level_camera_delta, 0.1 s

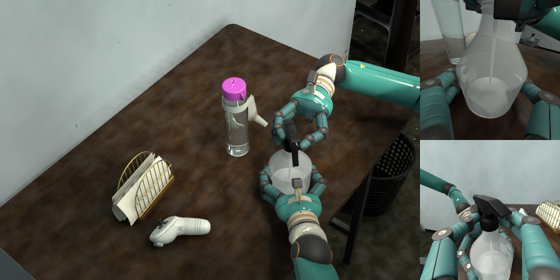R 99 820 731, -47 0 -88, -88 0 47, 29, tips 0 -26 146, 12 16 146, -12 23 147. L 98 929 732, -7 21 98, 100 -1 7, 79, tips 0 50 145, 12 -46 146, -12 -46 146. Camera 963, -6 74 67, 100 8 0

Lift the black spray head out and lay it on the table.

R500500500500500500496t500502499i500496500m500499499 L500500500500500500485t500470497i500526496m500526496
